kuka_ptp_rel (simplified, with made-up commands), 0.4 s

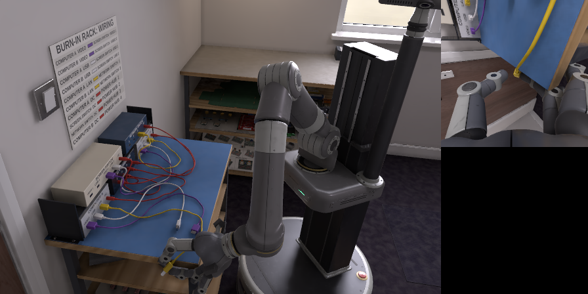R joints -17 40 30 103 -114 81 -72, 670 237 4, 71 -43 -56, -48 28 -83, 24, tips 0 -26 175, 30 103 172, 0 22 178, -30 107 170. Torso joints 534. Base. Camera 811 856 756, -34 -78 -52, -92 38 3

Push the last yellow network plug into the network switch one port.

PTP_REL {A1 0.19, A2 -0.04, A3 0.20, A4 -0.17, A5 0.54, A6 -0.08, A7 -0.30}
GRIP(24.0)
SET_thumb({thumb_x 0.0, thumb_y 1.7, thumb_z 0.0})
SET_index({index_x 0.0, index_y 14.4, index_z -11.9})
SET_middle({middle_x 0.0, middle_y -1.2, middle_z 0.5})
SET_ring({ring_x 0.0, ring_y 9.7, ring_z -8.1})
